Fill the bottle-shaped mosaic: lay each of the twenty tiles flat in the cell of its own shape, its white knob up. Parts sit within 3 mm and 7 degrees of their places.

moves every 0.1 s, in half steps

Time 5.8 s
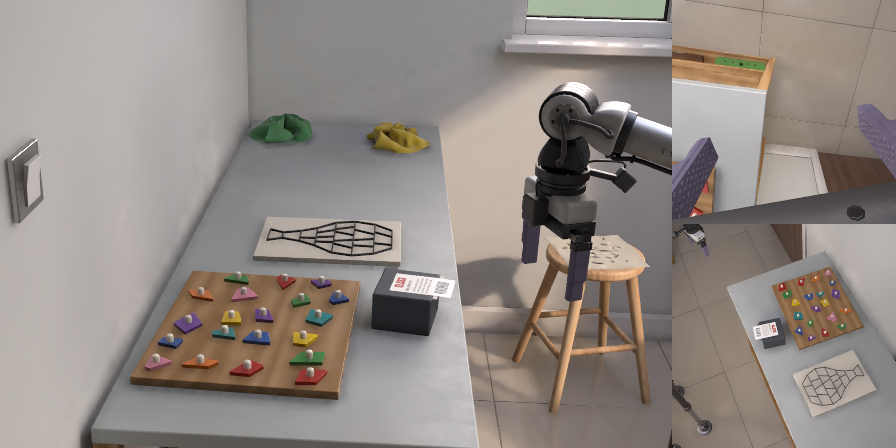C522 R576632543500600500529500404110e658597516

hold
B503499497
B512496491
B524491482
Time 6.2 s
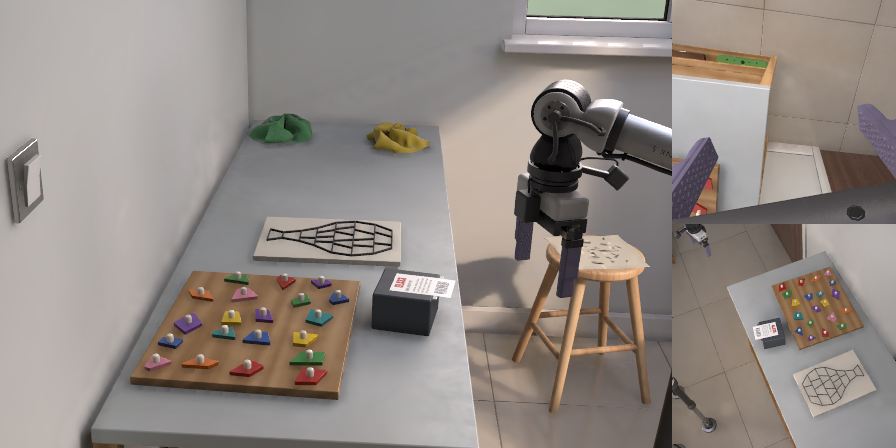C522 R571632545500600500528500404110e655597516

B536487474
B545484467
B552481461
B556478457
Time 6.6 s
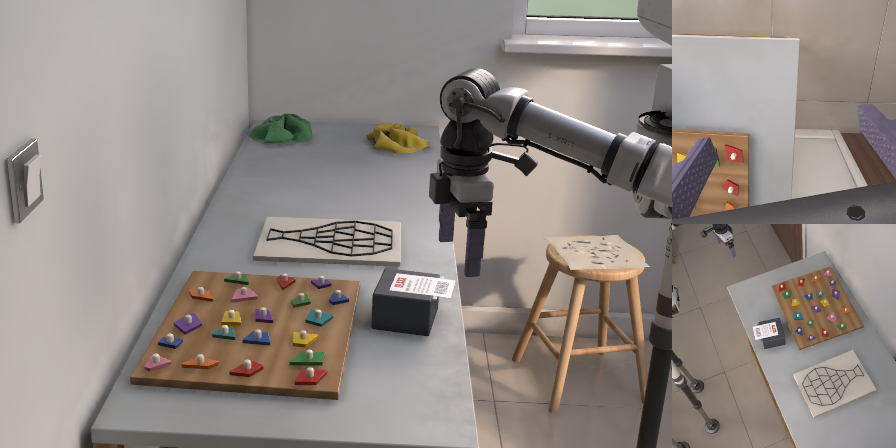C522 R542632563500600500517500402110e625597524

B559477456
B558478457
B555479459
B549481462
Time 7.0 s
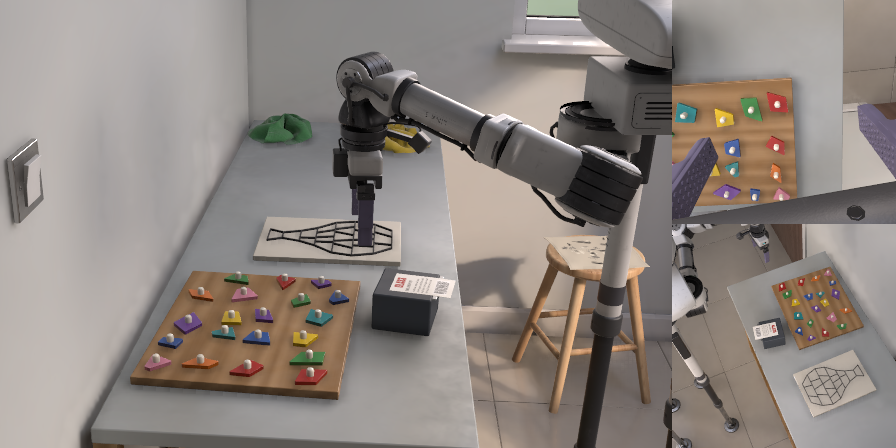C522 R509632589501600500504500400110e586597540

B542484468
B532488475
B521493484
B510497493
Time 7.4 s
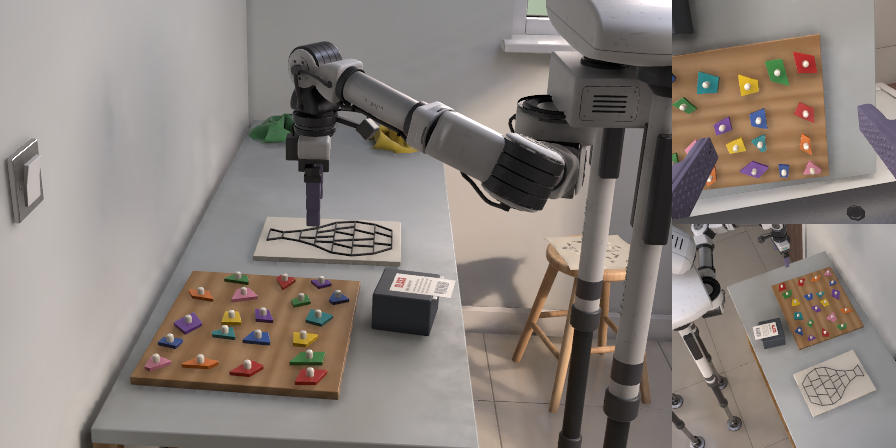C522 R494632605501600500498500400110e564597552

hold
hold
hold
hold
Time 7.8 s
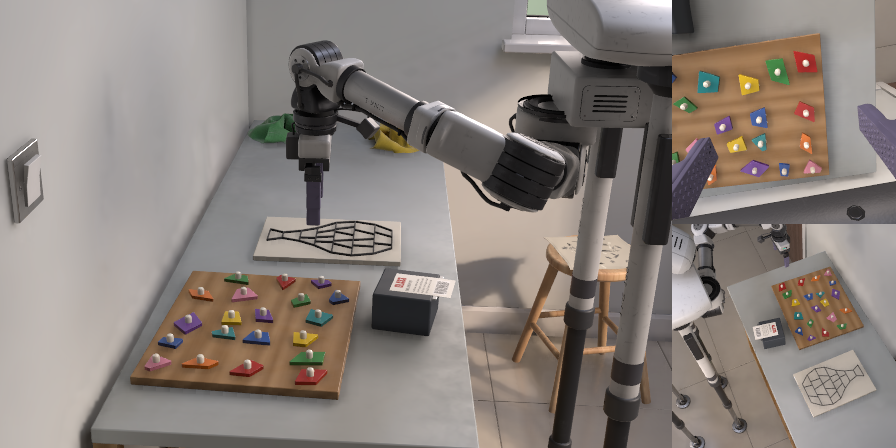C522 R494632604500600500498500400110e564597552

hold
hold
R501502515500500500460
R501508534500500500460
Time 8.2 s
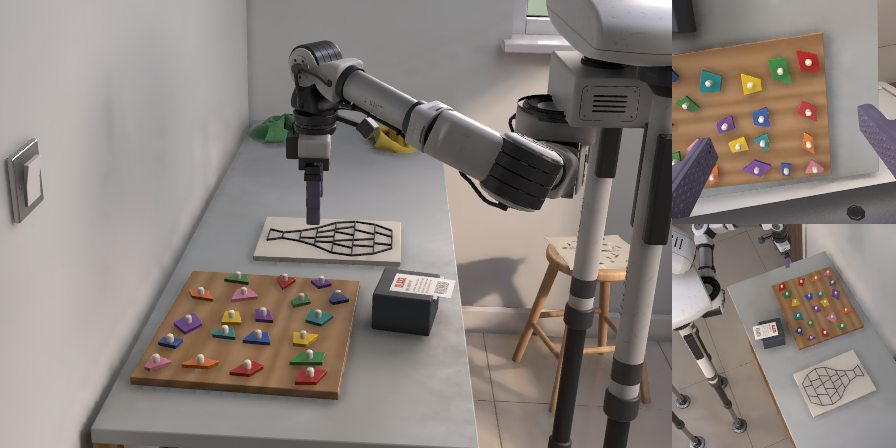C522 R494633607500600500498500400110e563597553

R501516553500500500460
R503526571500500500460
R504538588500500500460
R503548596500500500460
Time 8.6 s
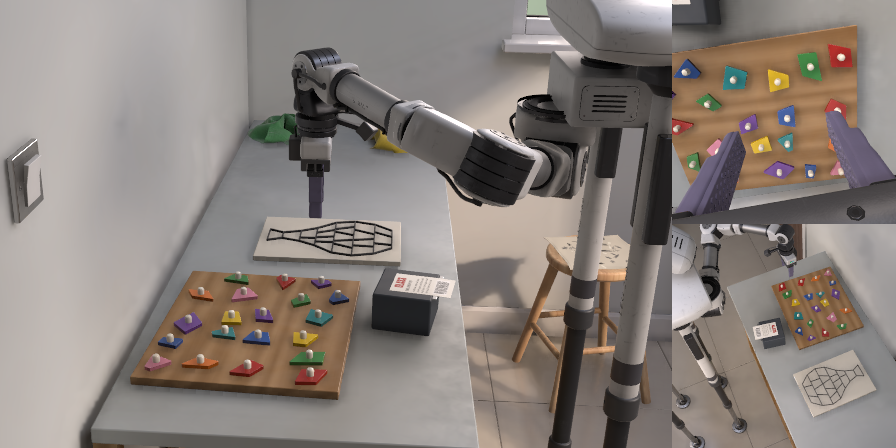C522 R495639623500600500498500400057e555596556

R503556601500500500462
R505560603
R503566602502500501500
R503570601
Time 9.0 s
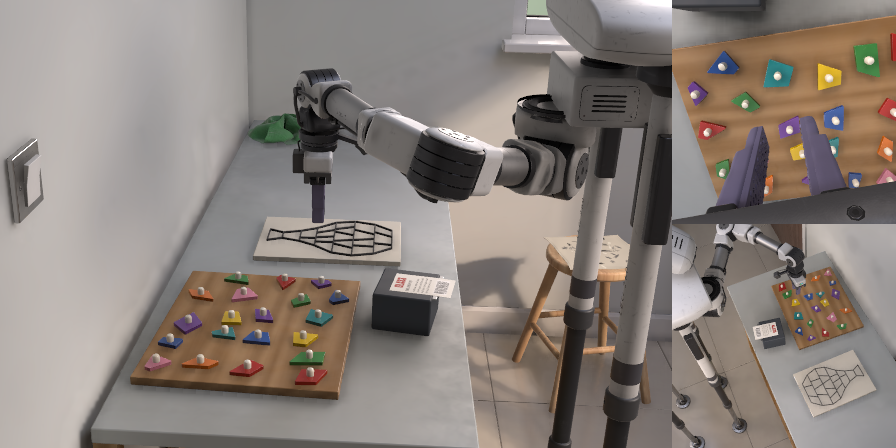C522 R495653646500600500498500400026e540599565

R503574601
R503576602
R503580602
R504582599
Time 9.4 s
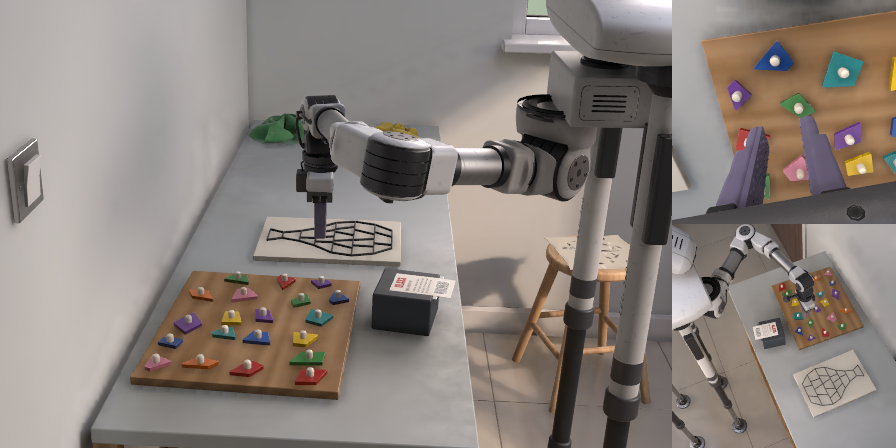C522 R496671668500600500498500400026e523604580

R504574588
R502562573
R502544549
R501526528
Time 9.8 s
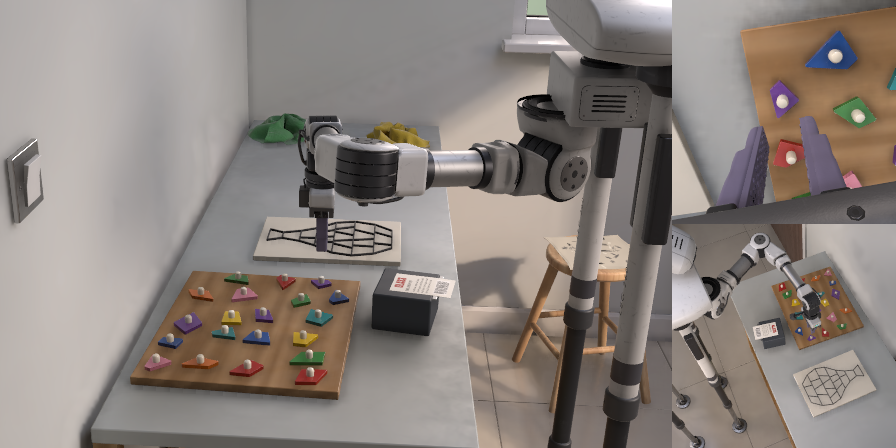C522 R497683682500600500498500400026e514611594

R500510513
hold
hold
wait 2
R499518497
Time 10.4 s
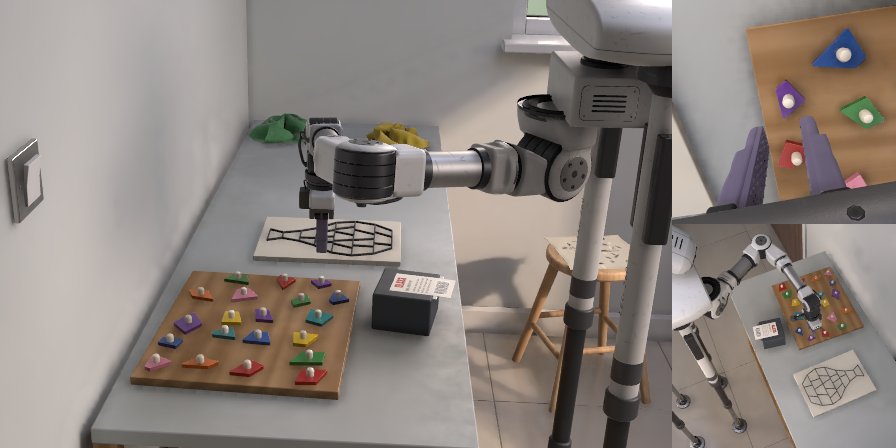C522 R497684683500600500498500400026e513612595

R499536496
R499544496
R499546496
R501544498
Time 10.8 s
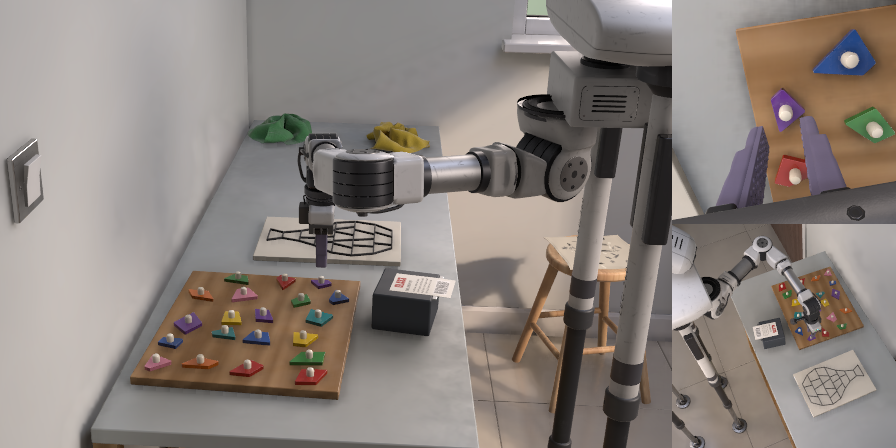C522 R497692682500600500498500400026e513616595

R500540500
R500534500
R500526500
R498516499
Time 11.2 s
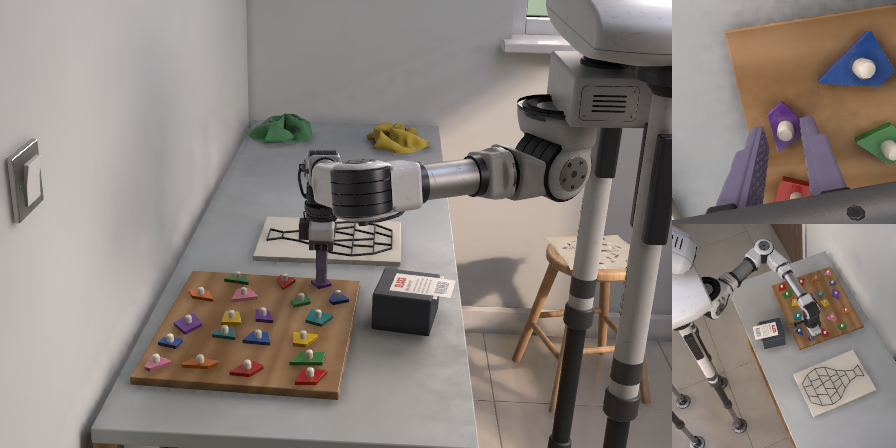C522 R497700682500600500498500400026e512620596

R498510499500500500480
R500504500
hold
hold
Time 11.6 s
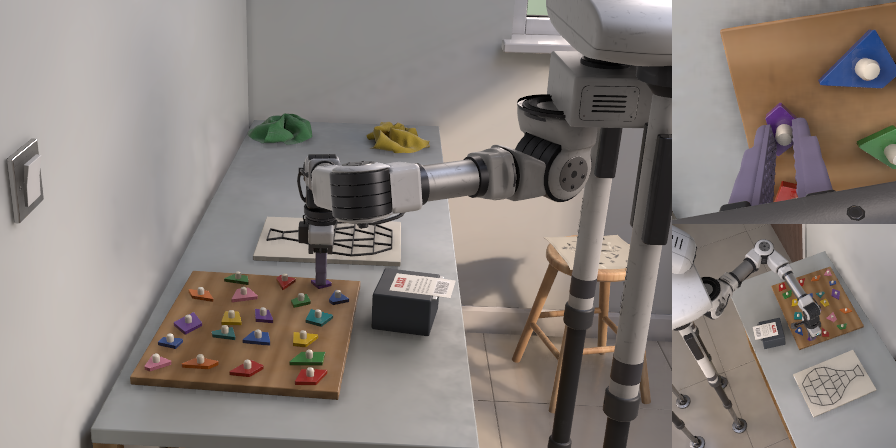C522 R496701682500600500498500400012e512621596

hold
hold
R500498500
R500490500
R500478500
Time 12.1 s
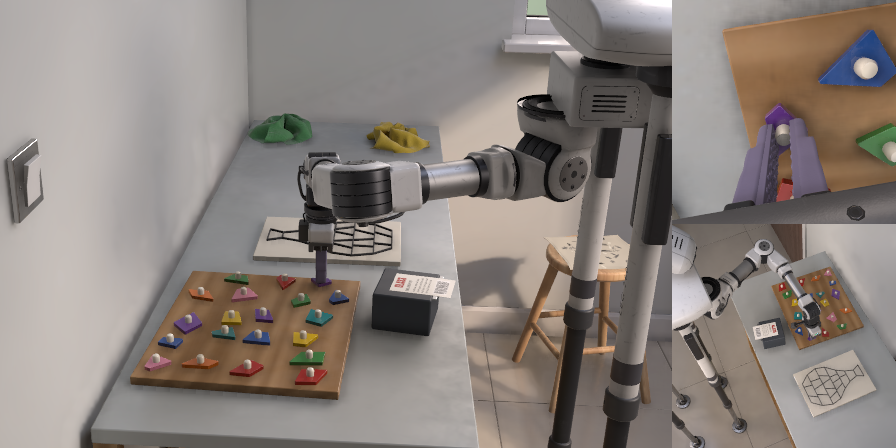C522 R496700682500600500498500400011e512620596

R499470502500498500500
R498466506500492500500
R499466516500478500500
R496472530500462500500
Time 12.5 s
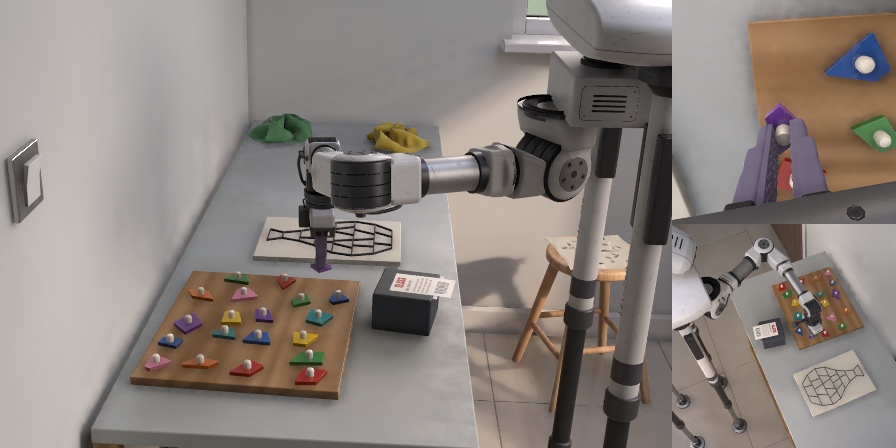C522 R496693684500600500510500400011e512617597

R493480544500444500500
R494486555500432500500
R491492563500422500500
R492496567500416500500
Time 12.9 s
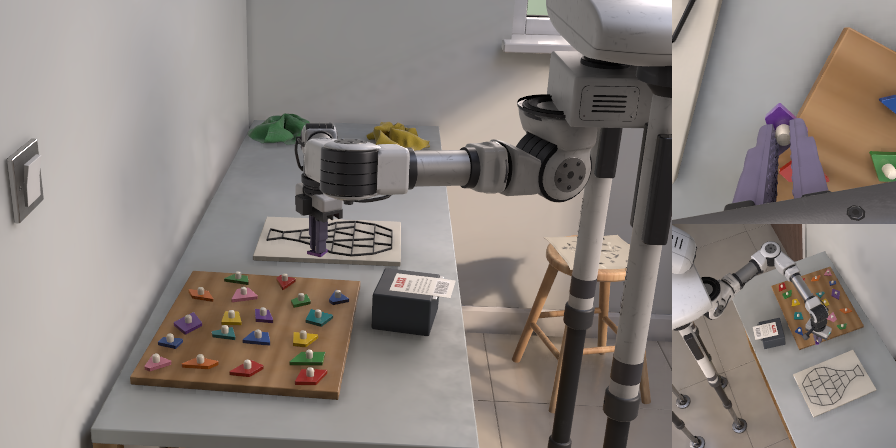C522 R494690697500600500560500420011e508616608

R492498567502414501500
R490500566502414501500
R490500566500414500500
R492500567500414500500
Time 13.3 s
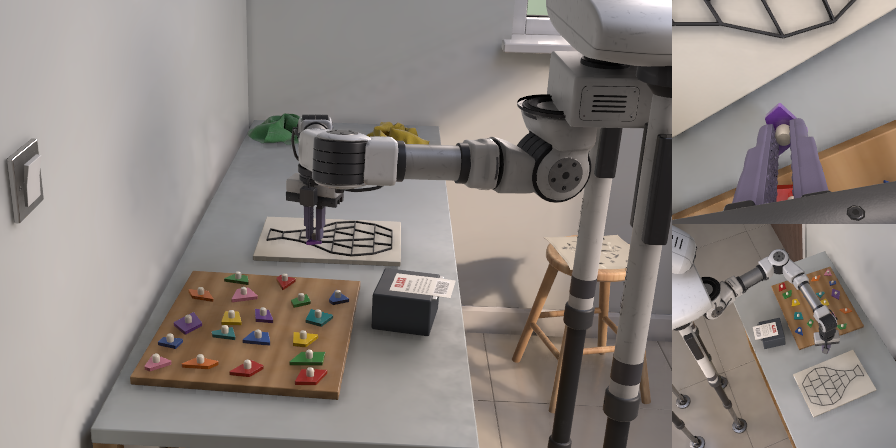C522 R492690711500600499596499472011e504616622

R492500567502414501500
R492500567502416501500
R492504567500416500500
R492510565500414500500
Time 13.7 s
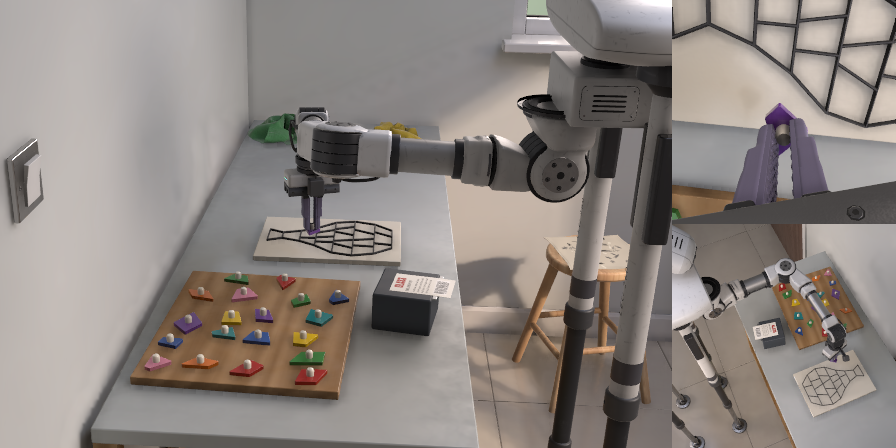C522 R490690726501600500593500536011e504617637

R491518563500418500500
R492522559500426500500
R494520547499440502500
R495516534501454503500
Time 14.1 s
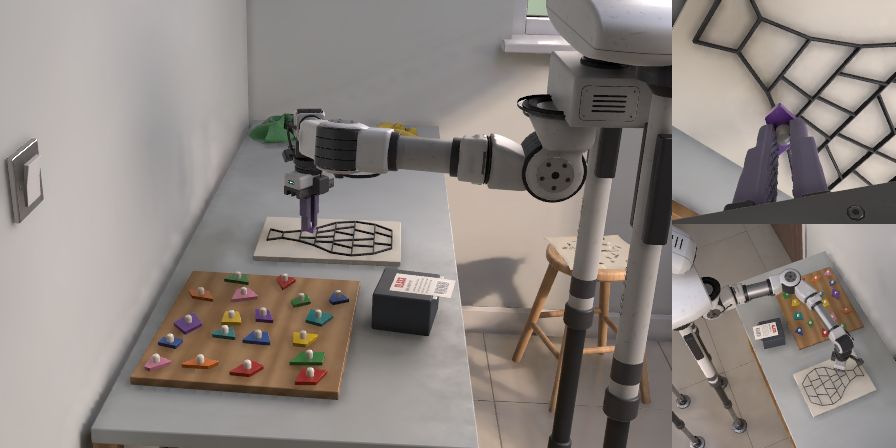C522 R489695738500600499564500577011e505620650

R497512520502472501500
R499506510500486500500
hold
R500500500
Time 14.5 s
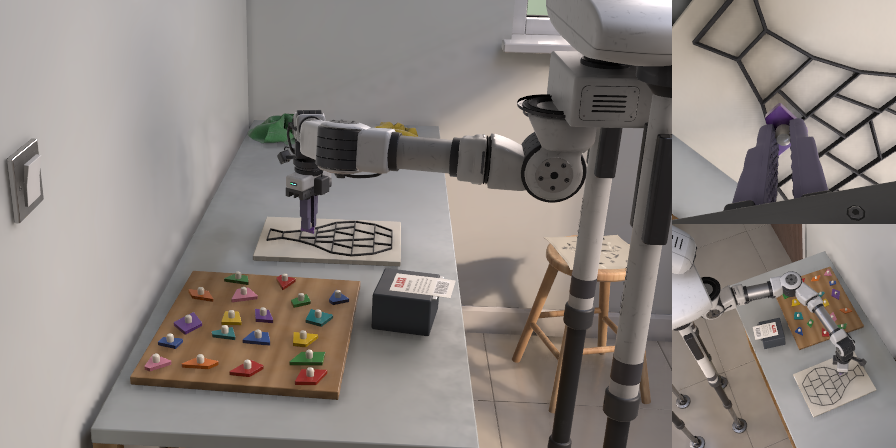C522 R488696740500600500556500583011e506621653

hold
hold
R499510497
R499520497
R499524497
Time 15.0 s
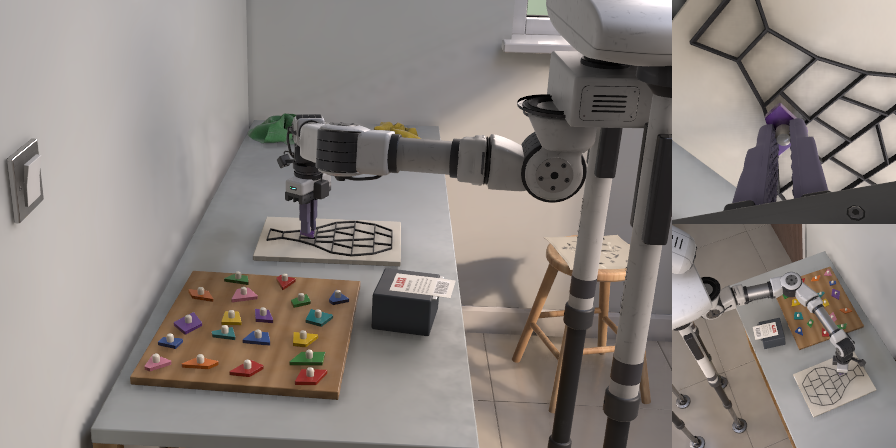C522 R488699739500600499556500583011e506622653

R500520500
R500514500
R500510500
R500508500
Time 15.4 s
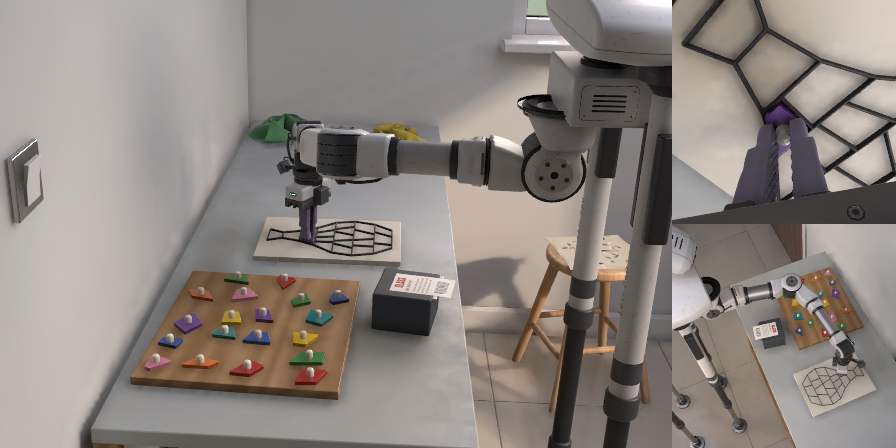C522 R488702739500600500556500583011e506624653

R500506500501500498510
R500504500
hold
hold
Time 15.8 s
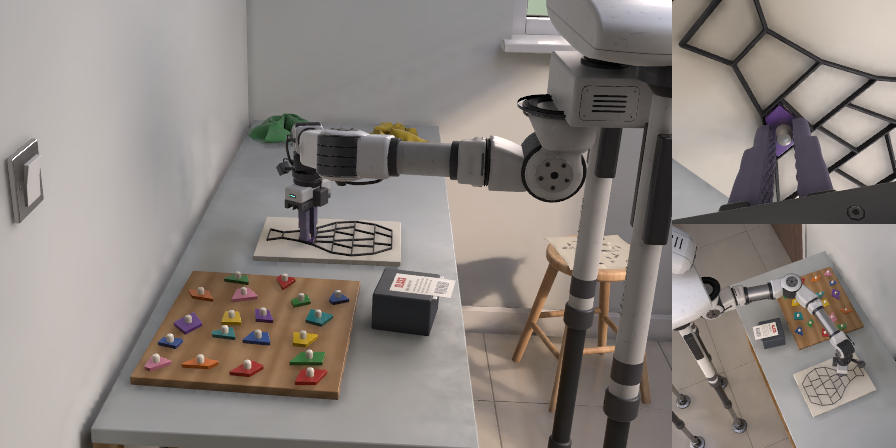C522 R488703739501600500556500583021e506624653

hold
hold
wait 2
R500488500
R501476498
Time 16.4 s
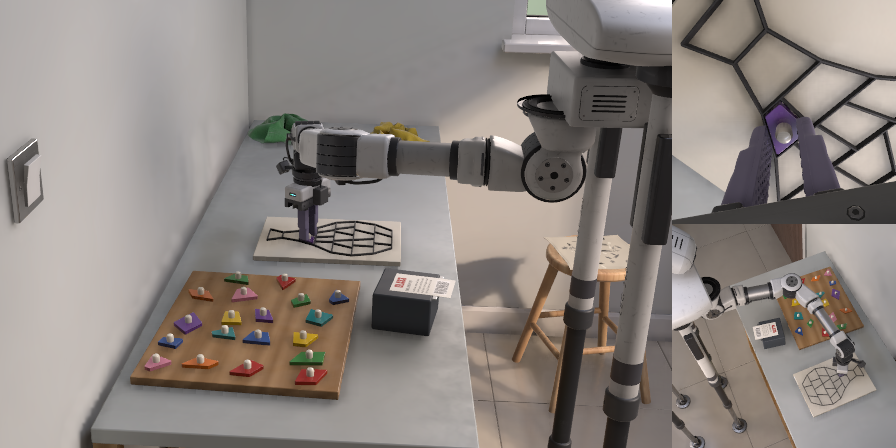C522 R488701739501600500556500583021e506624653

R499466496
R499462491
R495464471e494484468
R490470448500500500505e492488444
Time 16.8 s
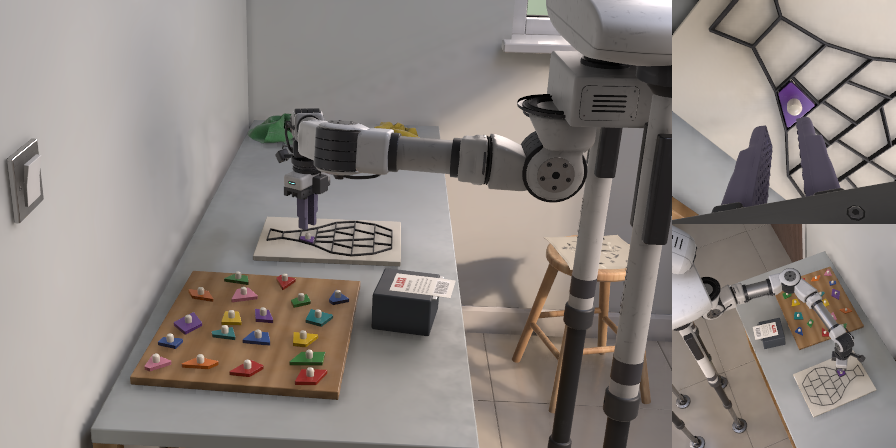C522 R488693734501600500556500583021e505620649

R484478423
R480486404
R478492391
R480496385498498499500
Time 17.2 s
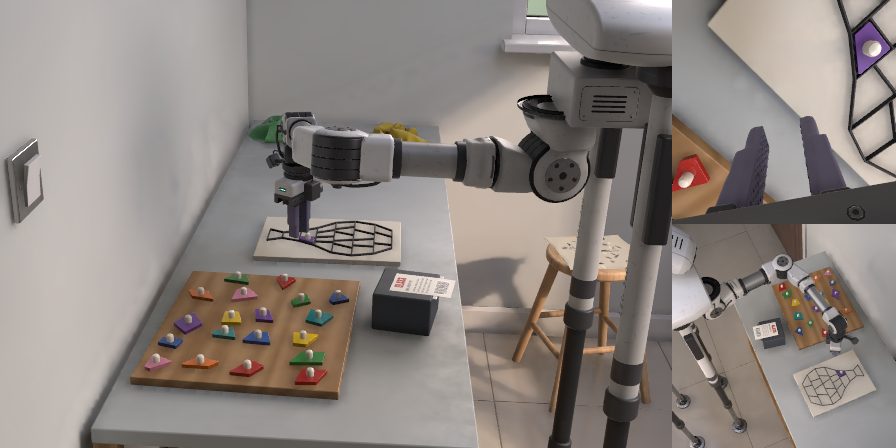C522 R483690713501600500556500583026e504617630

R478500385
R478502387
R480502400500500500500
R484502418
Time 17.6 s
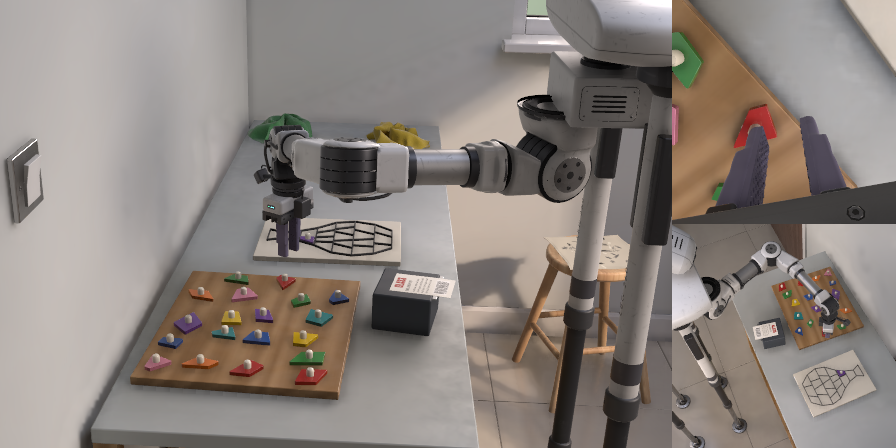C522 R479690690500600500555500583026e508615608

R490502444
R495502466
R497502484
hold
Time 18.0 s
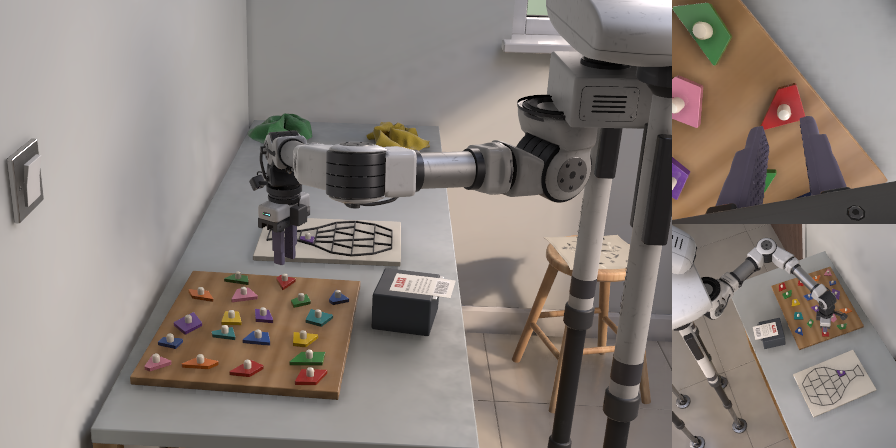C522 R478691683501600500555500583026e510615601

hold
hold
R500514500
R500528500
R501534503
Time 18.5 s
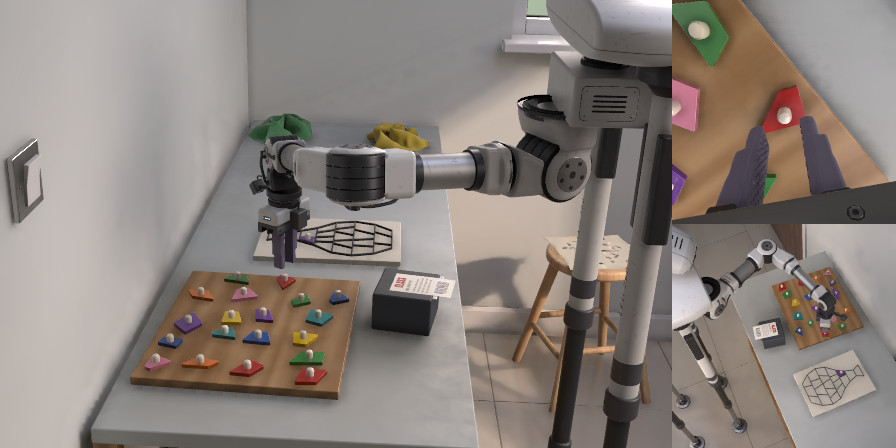C522 R478694683501600500555500583026e510616602

R499532502
R500528500
R500524500
R500516500
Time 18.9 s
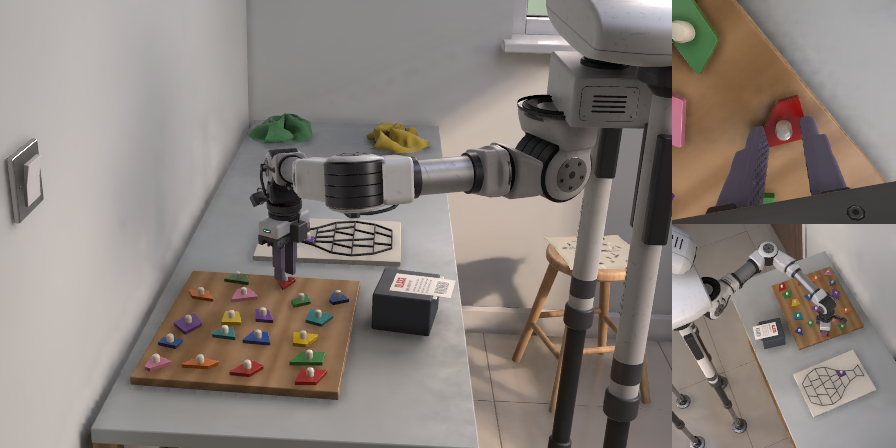C522 R478700683501600500555500583026e509619602

R500508500500500500480
hold
hold
R500500500
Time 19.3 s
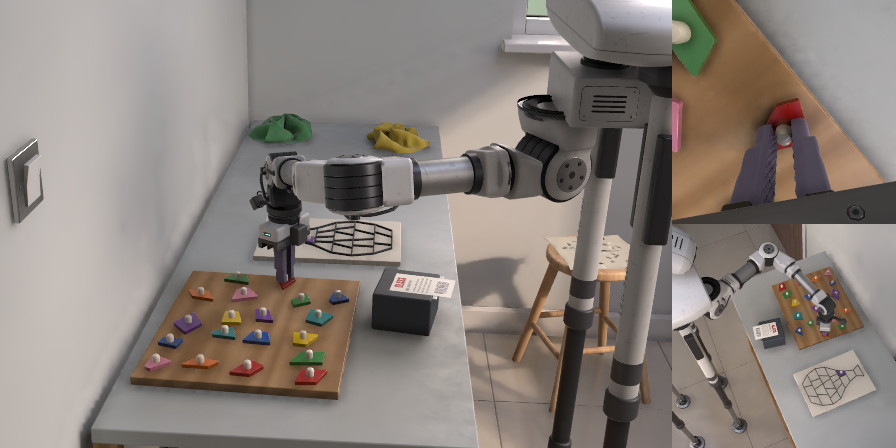C522 R478701683501600500555500583012e509620602

hold
hold
R500498500
R500490500
R502480501
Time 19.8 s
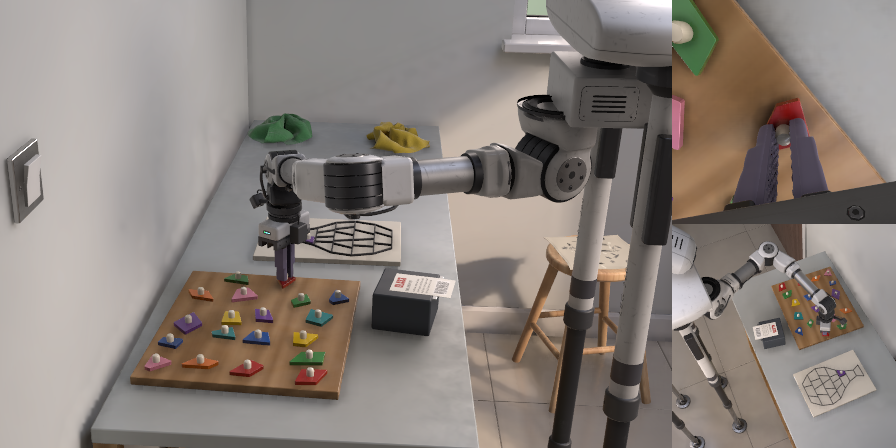C522 R478700683501600500555500583011e509619602

R502470505
R504464512500498500500
R511466529500492500500
R521472550500486500500
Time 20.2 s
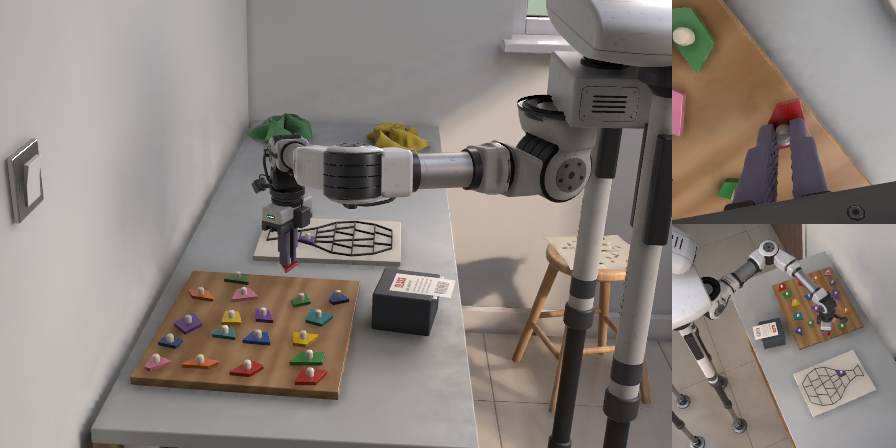C522 R480693688500600500552500586011e509616604

R531480574500478500500
R538488593500474500500
R541498607500470500500
R544506612500468500500
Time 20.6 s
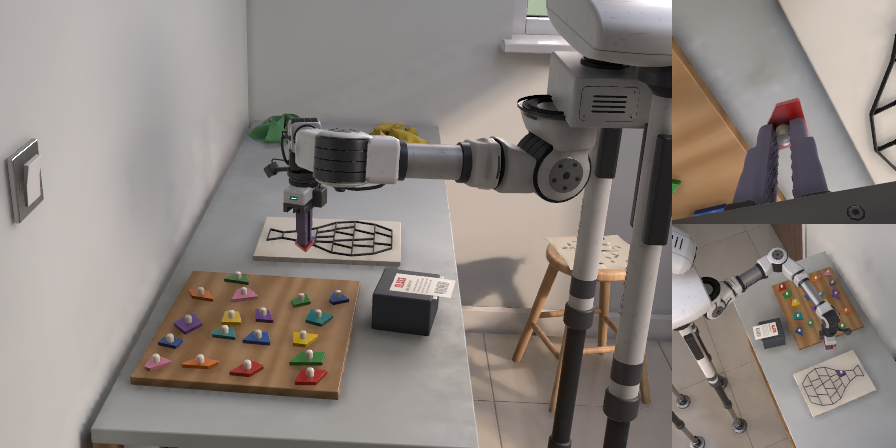C522 R488691709501600500533500594011e505615620

R545514609500470500500e490518596
R542518599500472500500e496524592
R531520581502478501500e500516578
R524518559502484501500e503512554
